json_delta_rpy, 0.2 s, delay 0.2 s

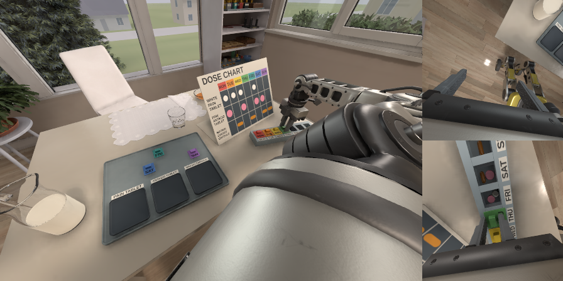R 177 -675 800, 0 1 -100, -83 56 1, 26. L 221 337 1107, 0 0 -100, 0 -100 0, 110. Base. Head -48 46. Camera 94 -60 1234, 47 -52 -72, -74 -67 0

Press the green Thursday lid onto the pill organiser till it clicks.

{"right": {"position": {"x": 1.5, "y": 4.4, "z": 11.5}}}
